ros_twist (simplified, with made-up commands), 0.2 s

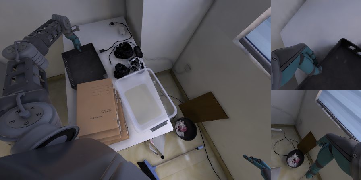R 349 -466 874, 0 0 -100, 100 0 0, 96, tips 15 -12 123, 21 106 124, 4 106 125, -13 107 122. L 397 779 778, -38 -32 -87, -49 -72 48, 0, tips 22 -31 123, 20 -43 109, 5 -33 96, -10 -31 93. Base. Head 37 69. Camera 205 34 1384, 29 22 -93, 61 -80 0

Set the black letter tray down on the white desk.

right_twist: {linear: {x: 0.000, y: 0.000, z: 0.000}, angular: {x: 0.00, y: 0.00, z: 0.00}}
right_gripper: {position: 0.096}
right_thumb: {thumb_x: 0.000, thumb_y: 0.000, thumb_z: 0.000}
right_index: {index_x: 0.000, index_y: 0.000, index_z: 0.000}
right_middle: {middle_x: 0.000, middle_y: 0.000, middle_z: 0.000}
right_ring: {ring_x: 0.000, ring_y: 0.000, ring_z: 0.000}
left_twist: {linear: {x: 0.000, y: 0.000, z: 0.000}, angular: {x: 0.00, y: 0.00, z: 0.00}}
left_gripper: {position: 0.000}
left_thumb: {thumb_x: -0.003, thumb_y: 0.060, thumb_z: 0.030}
left_index: {index_x: 0.002, index_y: -0.029, index_z: 0.021}
left_middle: {middle_x: 0.003, middle_y: -0.013, middle_z: 0.003}
left_ring: {ring_x: 0.000, ring_y: 0.000, ring_z: 0.000}
cmd_vel: {linear: {x: 0.000, y: 0.000}, angular: {z: 0.00}}
head: {pan: 0.00, tilt: 0.00}
